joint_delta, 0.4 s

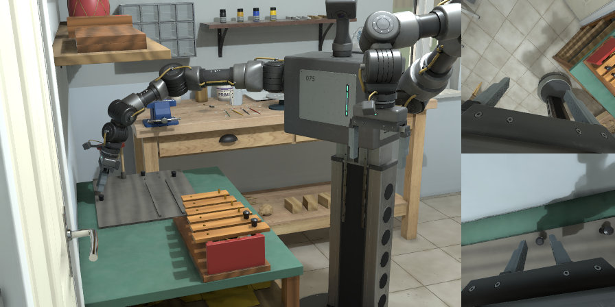R joints 92 60 -123 59 -45 5 -55, 580 -676 65, 31 -17 -94, -48 -88 0, 44. L joints -37 140 43 100 -76 36 138, 499 389 364, 0 0 -100, 0 -100 0, 110. Torso joints 721. Base. Camera 1559 967 740, -68 -67 -29, -70 72 -3

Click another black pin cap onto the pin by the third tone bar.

R456484504474529504509500 L500500500501500500501500
